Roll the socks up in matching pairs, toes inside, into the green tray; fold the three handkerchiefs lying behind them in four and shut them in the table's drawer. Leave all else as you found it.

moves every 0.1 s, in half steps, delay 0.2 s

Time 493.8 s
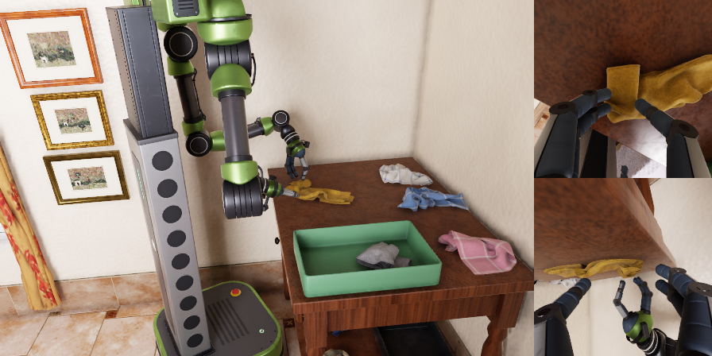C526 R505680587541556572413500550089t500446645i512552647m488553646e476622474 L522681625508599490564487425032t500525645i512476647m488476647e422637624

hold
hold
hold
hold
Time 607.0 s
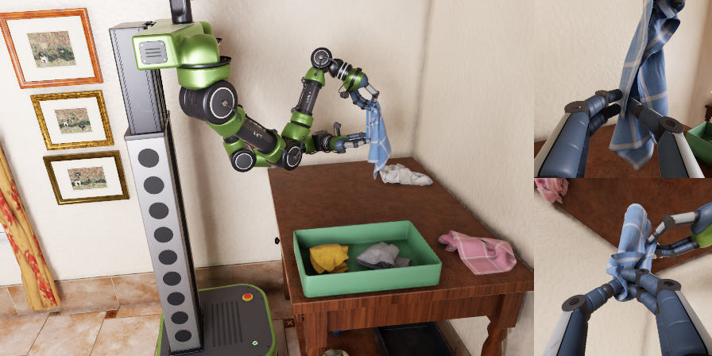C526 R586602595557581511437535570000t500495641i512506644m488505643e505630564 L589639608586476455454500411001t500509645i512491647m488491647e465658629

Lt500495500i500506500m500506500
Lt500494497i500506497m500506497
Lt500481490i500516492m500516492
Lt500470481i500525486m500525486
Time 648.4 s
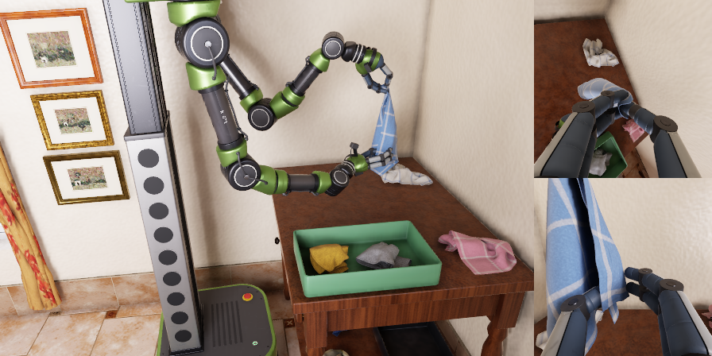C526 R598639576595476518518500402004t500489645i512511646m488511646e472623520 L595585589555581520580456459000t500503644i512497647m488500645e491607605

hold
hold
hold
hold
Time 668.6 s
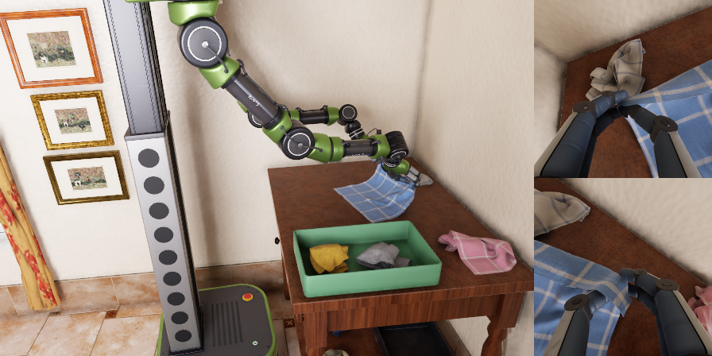C526 R623669572567572518558464427000t500497641i512504644m488506644e513603528 L608669628567572517485536408000t500503644i512498646m488499646e487612627

R515500503
R506498501500498500500
R500498500
hold
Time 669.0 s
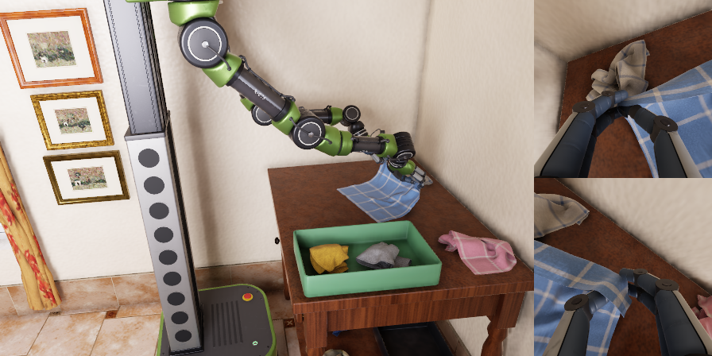C526 R628670573567572520560464428000t500497641i512504644m488506644e521597529 L611670629567572520488536407000t500503644i512498646m488499646e490610627

hold
hold
R491496498498498500500 L494496499
R487494497 L487494497502502502500
R480492494496494501500 L478494494503502504500
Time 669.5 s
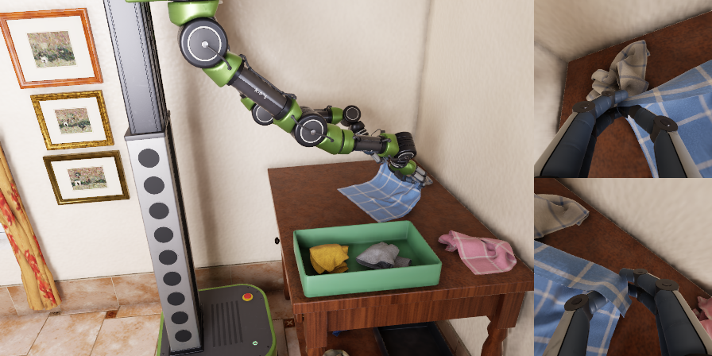C526 R628670573566572520560465429000t500497641i512504644m488506644e522595530 L611670629566572520489536407000t500503644i512498646m488499646e490610627

R476490493495494503500 L472492492503502505500
R469492490493492504500 L465492489503502505500
R465490489493490504500 L461492488504502507500
R463492487491490504500 L458494486504504507500
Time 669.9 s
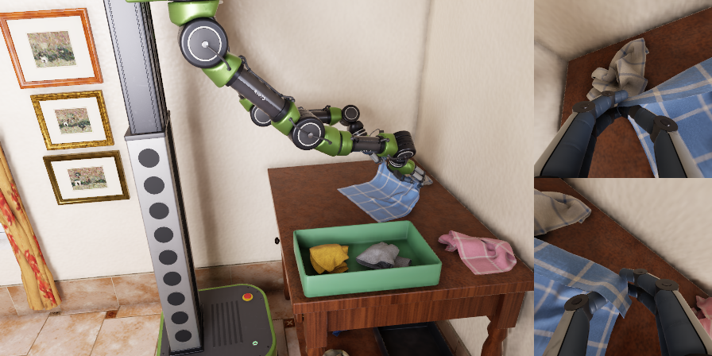C526 R626670573566573521562464431000t500497641i512504644m488506644e519598529 L608669629566573520487537408000t500503644i512498646m488499646e488611627

R463494487491490504500 L458494486506504509500
R463496487491490504500 L458496486
R463496487493490504500 L458496486504504507500
R461498488 L461500488
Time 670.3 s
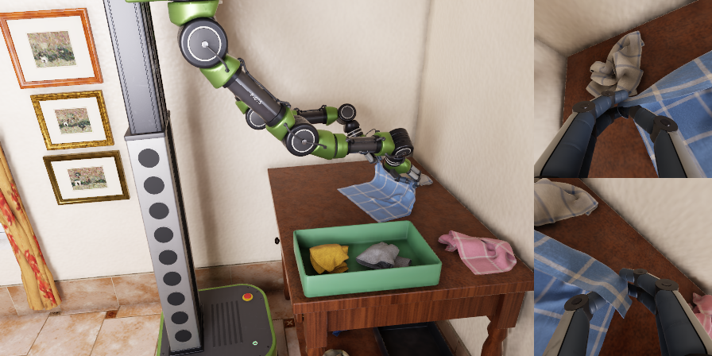C526 R621669571563575521566462436000t500497641i512503644m488506644e515602528 L603669627563575520484538409000t500503644i512498646m488499646e484614626

R460500486 L461500488
R460504486t500521487 L461504488
R461504488 L460506486
R461508488 L461508488
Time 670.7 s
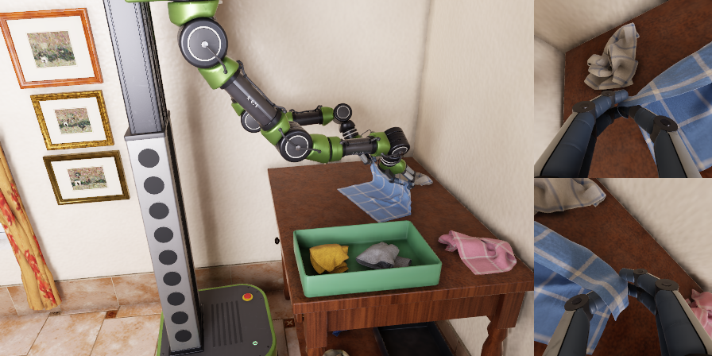C526 R615669569561577521570461440000t500498641i512504644m488506644e510606527 L597669625561576520482539410000t500503644i512498646m488499646e479616625

R461510488 L461510488
R463512487 L463512487
R463514487 L463514487
R463516487 L463518487
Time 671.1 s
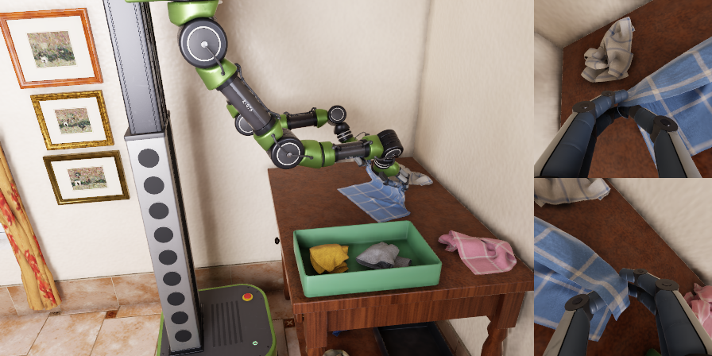C526 R609670567561577521570461440000t500498641i512504644m488506645e504610525 L591670623561577520481539410000t500503644i512498646m488499646e473618624

R463518487 L463518487
R465520489 L465520489
R469518490 L469518490
R474516491 L474516493
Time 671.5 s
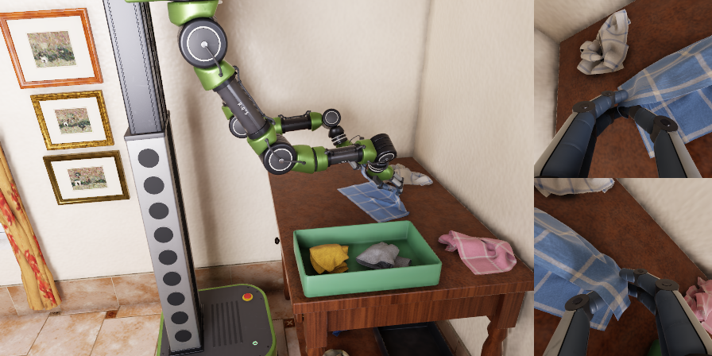C526 R604672565561577521570461440000t500498641i512504644m488506645e498614523 L585673621561577520481539410000t500503644i512498646m488499646e468620623

R480512494 L480512494
R487508495 L487508497
R491504498 L491504498
hold
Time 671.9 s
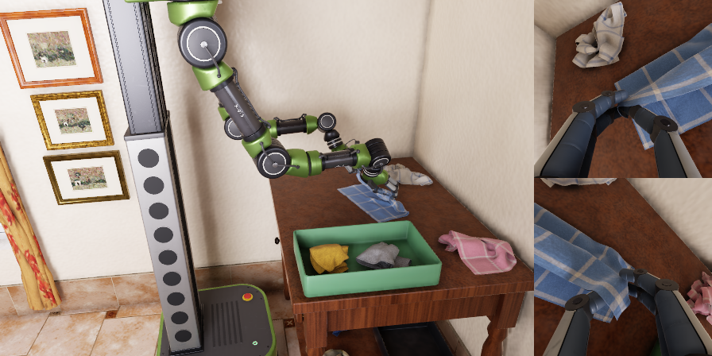C526 R600675564561577521570461440000t500498641i512504644m488506645e494616522 L581675620561577520481539410000t500503644i512498646m488499646e464622623

Ri500482490
hold
hold
hold
hold
hold
Rm500479489
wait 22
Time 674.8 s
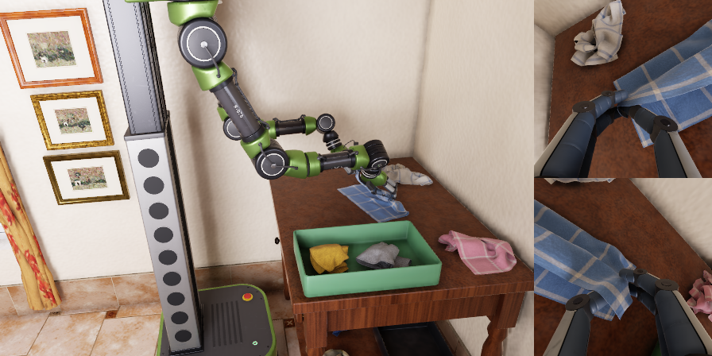C526 R599676563561577521570461440000t500499641i512503644m488507646e493616522 L580676619561577520481539410000t500503644i512498646m488499646e463622623

hold
Ri500482490
hold
hold
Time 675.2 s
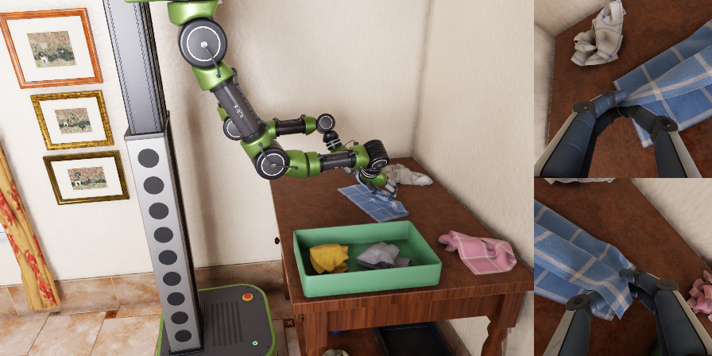C526 R599676563561577521570461440000t500499641i512503644m488507646e493616522 L580676619561577520481539410000t500503644i512498646m488499646e463622623

hold
hold
hold
hold
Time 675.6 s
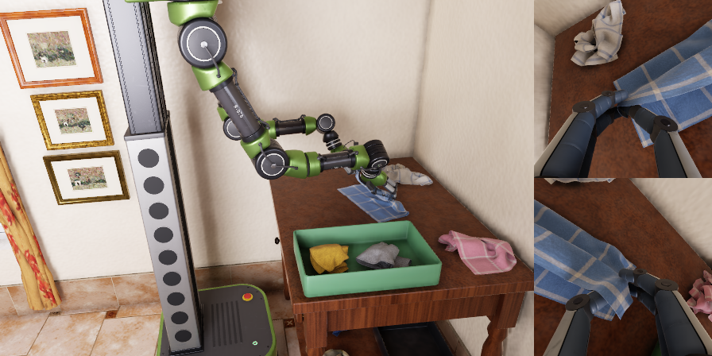C526 R599676563561577521570461440000t500499641i512503644m488507646e493616522 L580676619561577520481539410000t500503644i512498646m488499646e463622623

hold
Rm500478488
hold
hold
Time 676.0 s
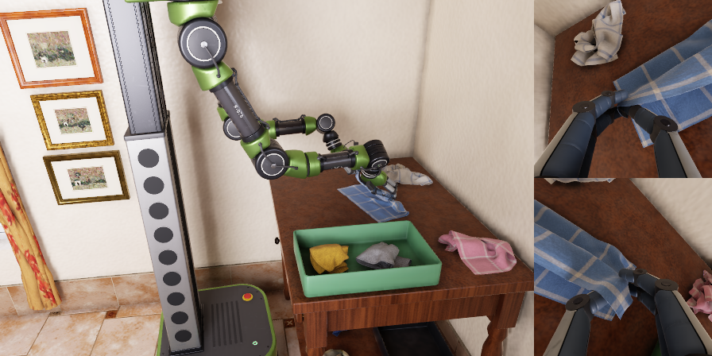C526 R599676563561577521570461440000t500499641i512503644m488507646e493616522 L580676619561577520481539410000t500503644i512498646m488499646e463622623

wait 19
R498498498498498500500 L495500497500500502500
R496500499496498503500 L491502496501500504500
R493502497495496507500 L485506495500500508500
R489506496494496509500 L480508494500500510500
R489510494494494509500 L478510492499502513500
R487512495494494511500 L478514492499502515500
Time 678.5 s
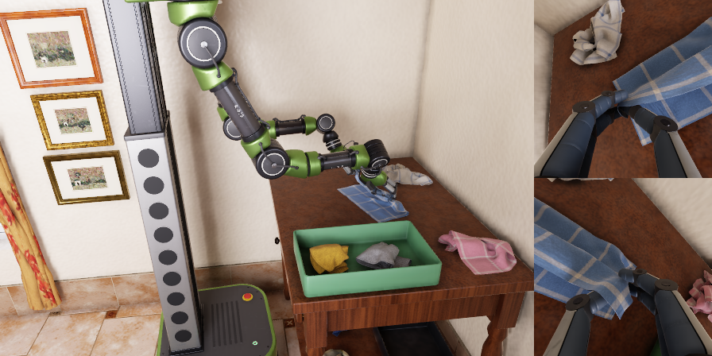C526 R599676563559578520571461441000t500499641i512503644m488507646e494616522 L579677619560578520481539410000t500503644i512498646m488499646e463622623

R485514495494494511500 L476516491497502515500
R485516495492494512500 L476518493497502515500
R484518493492494512500 L476518493497500515500
R484520493492494512500 L476520493499500515500
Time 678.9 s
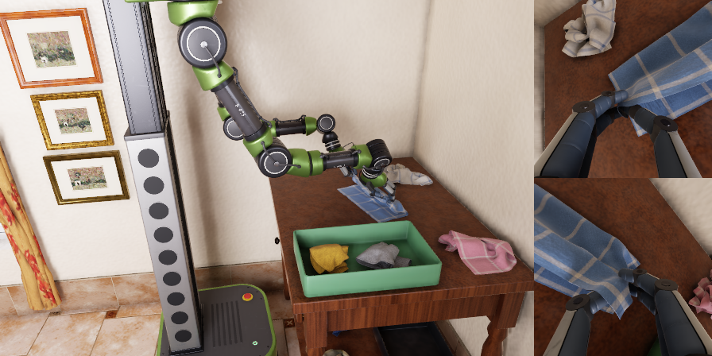C526 R597678562554582520575464444000t500499641i512503644m488507646e496615523 L576679618554582519477536410000t500503644i512498647m488499646e463622623

R482522493494494509500 L476520493499500513500
R482524493495496507500 L476522493
R482526493 L476526493
R482528491 L476528493
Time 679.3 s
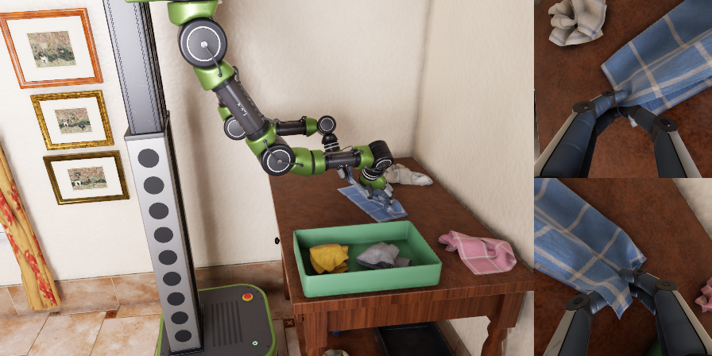C526 R595682561549586518579466448000t500499640i512503644m488507646e498614523 L572682617548586518475534409000t500503644i512498647m488499646e464622623

R482526493 L478524494
R484522493 L483518495
R489514496 L489512498
hold
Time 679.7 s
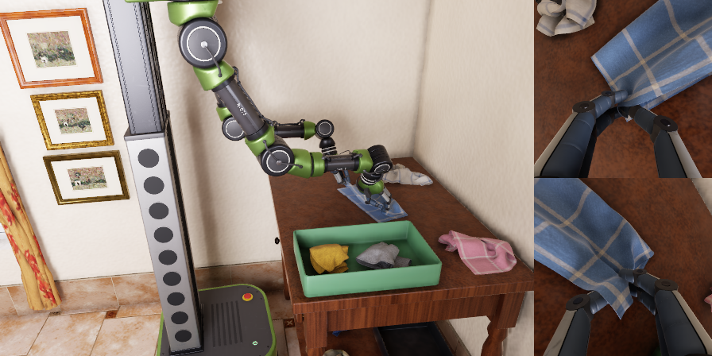C526 R592686560547587518580467449000t500500640i512503644m488507646e497614523 L569686616546587518474533409000t500503644i512498647m488499646e462622622

hold
hold
hold
hold
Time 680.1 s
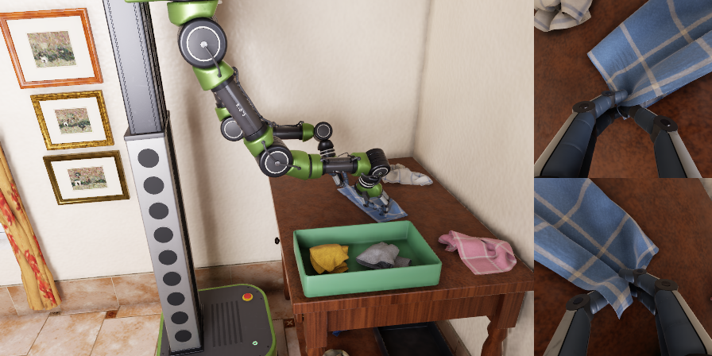C526 R591688560547587517580467449000t500500640i512503644m488507646e496615523 L568688615546587518474533409000t500503644i512498647m488499646e461622622

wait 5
R500496500 L500496500
R505488503 L502490500500502500500
R509476506500502500500 L507484503
R518464509500504500500 L513476503500504500500
R522458510500506500500 L517470505500506500500
R527456511500506500500 L519468504500508500500
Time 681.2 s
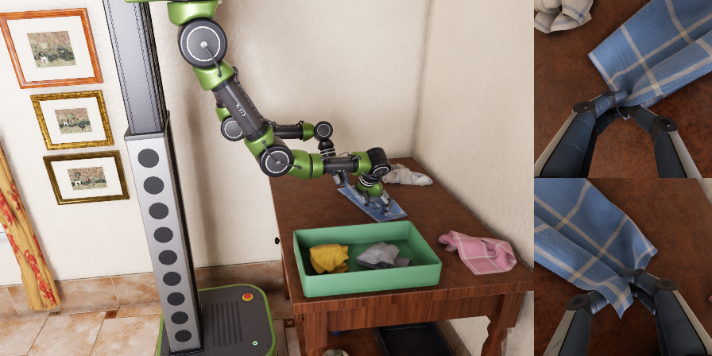C526 R592687560547587517580467449000t500500640i512503644m488507646e497615523 L568687615547587518473533409000t500503644i512498647m488499646e461622622

R527458513500506500500 L517468505500508500500
R525464513500508500500 L515474505500508500500
R521472512500508500500 L511480504500510500500
R516480509500508500500 L509486504502510500500
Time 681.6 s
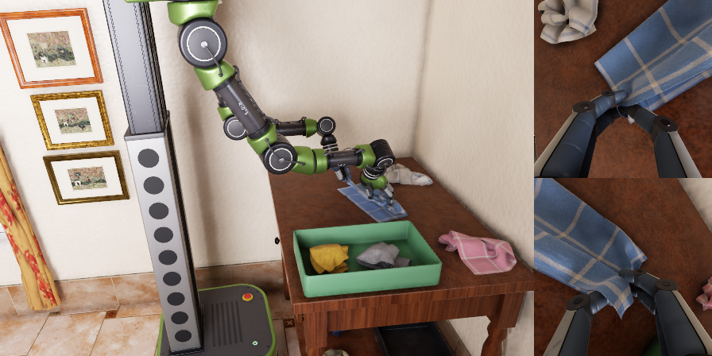C526 R596680562547587516578467447000t500500640i512503644m488507646e500613524 L571683616547587516470533410000t500503644i512498647m488499646e464622623

R513486505500508498500 L505490503502508500500
R507494503 L502498502500506500500
R502504502500506500500 L498504500500504500500
R498518500 L494514499
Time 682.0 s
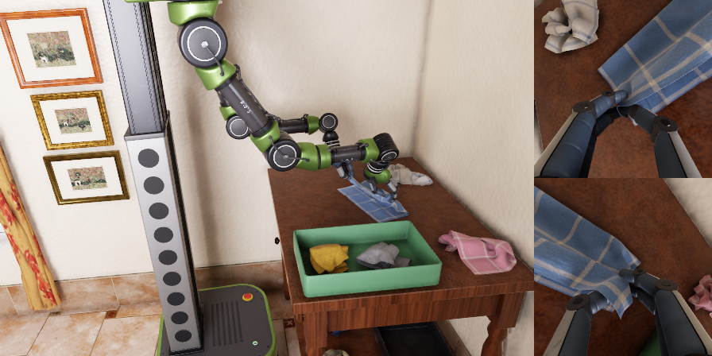C526 R599677563548587514576467444000t500500640i512503644m488507646e502611525 L573680617548587514466533412000t500503644i512498647m488499646e466621623

R496532499 L489522498
R493538497 L485526497
R491540496 L485526497
R487536495 L485524497
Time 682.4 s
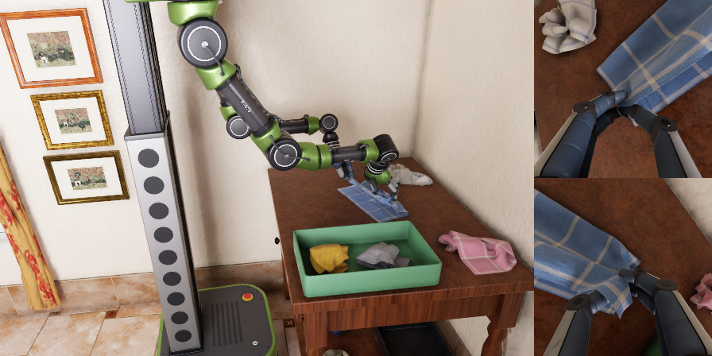C526 R599679564548587513574467442000t500500640i512503644m488507646e503611525 L573682617548587513464533413000t500503644i512498647m488499646e466621623

R484532493 L487520497
R484526493 L489516496
R485520495 L491512496
R489512496 L493508497
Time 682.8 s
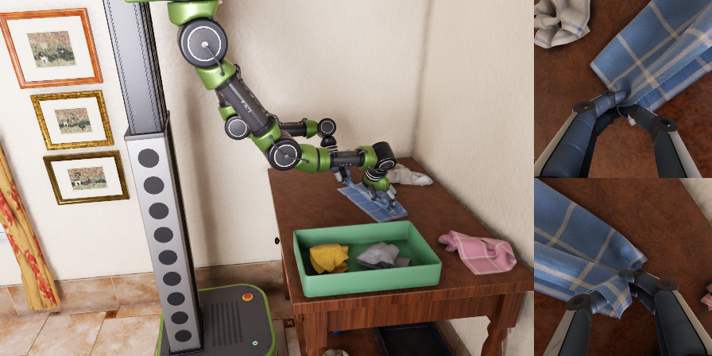C526 R598685563548587513574467442000t500500640i512503644m488507646e502611525 L571686616548587513464533413000t500503644i512498647m488499646e464621623

hold
hold
hold
R500496498 L498498502t500472480i500524485
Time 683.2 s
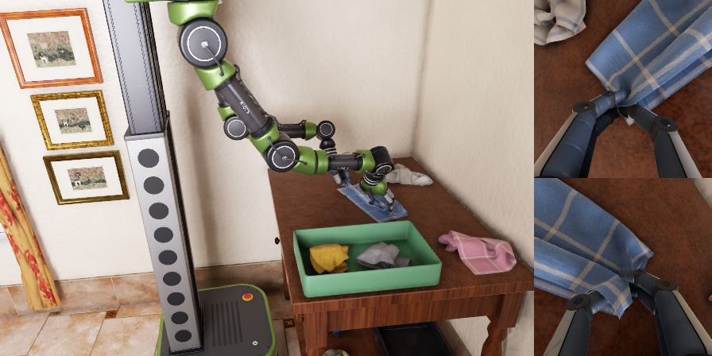C526 R596688562548587513574467442000t500500640i512503644m488507646e501612525 L570688616548587513464533413000t500503644i512498647m488499646e463622623

R502496498t500512494i500488494m500484492 L499498504t500479487i500518490m500516491
R503496495t500497501i500501499m500497497 L501496506t500498497i500501497m500499498
R505496495t500487505i500509502m500505500 L501496506t500504501i500496500m500495501
R505496495t500481505i500515502m500510500 L501496506t500515501i500486500m500485501
R503496495t500483505i500511502m500507501 L501496506t500510502i500491501m500490501
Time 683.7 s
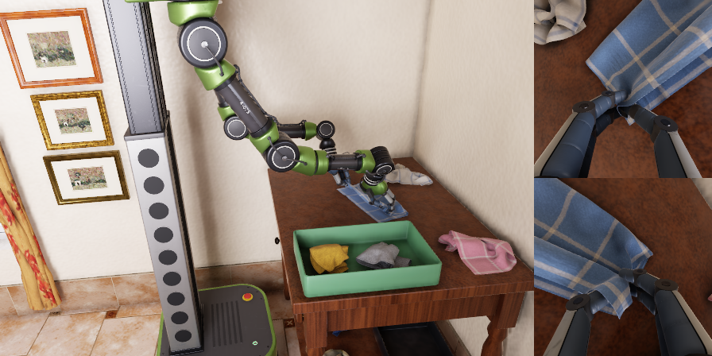C526 R597688562548587513574467442000t500500640i512503644m488507646e501612525 L570688616548587513464533413000t500503644i512498646m488499646e463622623

R503496493t500487502i500511501m500510501 L500496508500500498500t500515501i500485500m500485500
R500498492t500494500i500505500m500506500 L496496509i500490500m500490500
R501498487t500498500i500503500m500504500 L493498514t500506500i500493500m500493500
R501498484 L491498516i500498500m500498500
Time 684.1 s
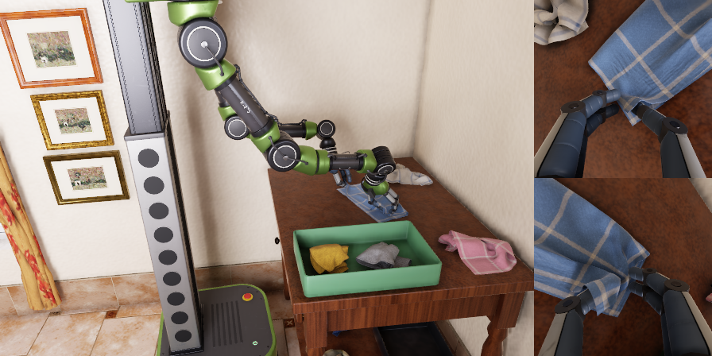C526 R598687561548587513574467442018t500481646i512517647m488516646e502612525 L571687617548587513464533413012t500515646i512486647m488486647e464622623

R501498477 L490498519
R503496475t500499500i500501500m500501500 L488498521t500501500i500499500m500499500
R505496473 L486498523
R505496473 L487498525
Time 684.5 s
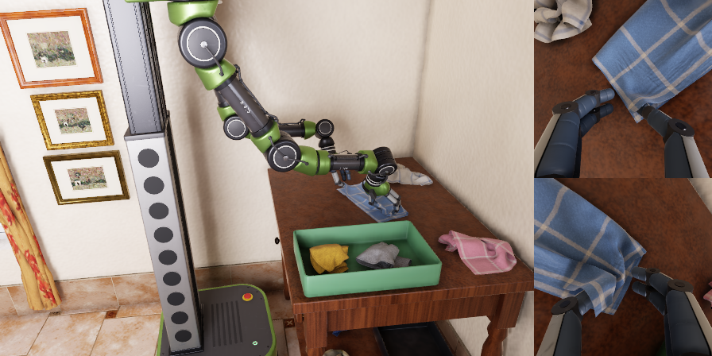C526 R598687559548587513574467442024t500479646i512520646m488520646e502612524 L570687619549586513465533413024t500521646i512480647m488480647e463622624

R505496473 L487496525
R504494471 L487492527
R504490471 L485490526
R503486473t500498500i500502500m500502500 L485488526t500502500i500498500m500498500
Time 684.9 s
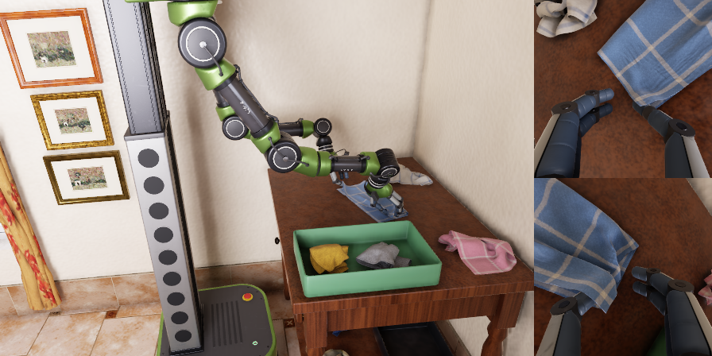C526 R599687555548587513574467442026t500478646i512521646m488521646e503612522 L568687623549586513464533413026t500522646i512479647m488479647e461622625

R501484475 L484486522
R501480477i500502500m500502500 L488480519
R500476480 L486474513
R498468482 L486468511
